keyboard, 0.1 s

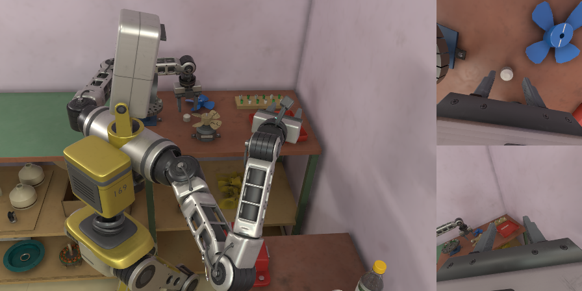R 202 570 906, 37 12 92, 93 0 -37, 58. L -89 949 1497, 0 100 5, 97 -1 26, 58. Base. Camera 1006, 3 61 79, 100 -5 0

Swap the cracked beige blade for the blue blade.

R> d1 f7 w22 k1 q1 L> d3 w7 i4 e2
